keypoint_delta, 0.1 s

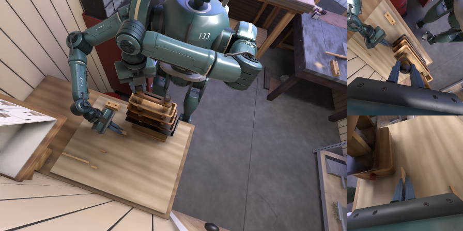R -179 778 269, 67 71 -22, -31 0 -95, 4. L -68 478 329, 0 100 0, 94 0 34, 26. Base. Camera 828, 11 90 43, 99 -12 0

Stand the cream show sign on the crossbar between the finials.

R500500500498500496501500504 L500502499475500484522500520 B500500500
